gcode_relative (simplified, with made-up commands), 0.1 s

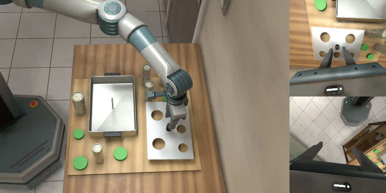R 441 -280 321, 0 0 -100, 0 100 0, 128. L 784 444 124, 0 0 -100, -87 50 0, 41. Base. Camera 1124 -74 1252, -37 39 -85, 68 73 4

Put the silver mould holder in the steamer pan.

T2 G91 G1 X0.8 Y-0.1 Z-7.3
